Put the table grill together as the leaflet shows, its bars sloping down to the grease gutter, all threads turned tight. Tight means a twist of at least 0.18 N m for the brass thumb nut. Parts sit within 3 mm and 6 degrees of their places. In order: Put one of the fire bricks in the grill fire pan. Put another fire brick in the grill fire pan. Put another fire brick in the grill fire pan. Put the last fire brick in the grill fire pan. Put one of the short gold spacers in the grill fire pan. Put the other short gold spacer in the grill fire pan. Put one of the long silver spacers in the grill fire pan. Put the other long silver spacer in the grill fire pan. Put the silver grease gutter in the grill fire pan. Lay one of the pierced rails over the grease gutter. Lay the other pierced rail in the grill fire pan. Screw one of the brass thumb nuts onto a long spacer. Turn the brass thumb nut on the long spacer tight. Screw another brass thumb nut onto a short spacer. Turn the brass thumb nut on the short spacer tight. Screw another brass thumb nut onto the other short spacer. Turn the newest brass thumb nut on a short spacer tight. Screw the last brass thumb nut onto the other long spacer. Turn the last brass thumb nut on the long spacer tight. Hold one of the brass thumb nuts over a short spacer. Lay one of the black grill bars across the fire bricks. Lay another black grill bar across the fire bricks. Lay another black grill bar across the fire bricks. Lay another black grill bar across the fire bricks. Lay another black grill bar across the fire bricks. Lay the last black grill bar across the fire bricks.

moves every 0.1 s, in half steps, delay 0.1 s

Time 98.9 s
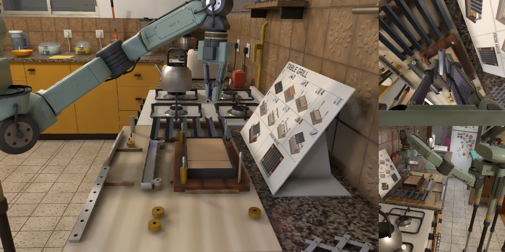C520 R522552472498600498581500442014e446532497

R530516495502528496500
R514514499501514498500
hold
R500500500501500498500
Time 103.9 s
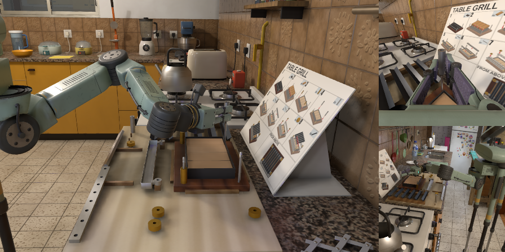C520 R528567472568514572573501432014e443540505

R500512500
R500526500
R500536500
R500536500
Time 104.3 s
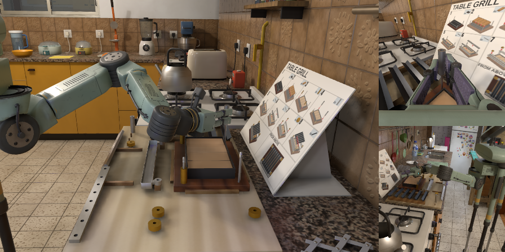C520 R528571472568514572573500432014e444542505

R500530500
R500524500500500500516
hold
R499504502
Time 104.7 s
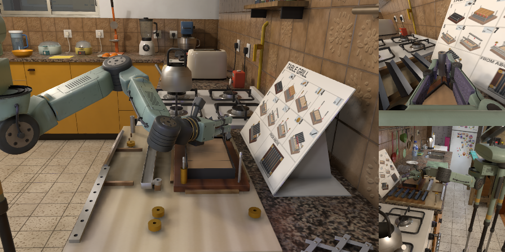C520 R528576472568514572573500432022e445545505

hold
hold
hold
R497500496
R487496486
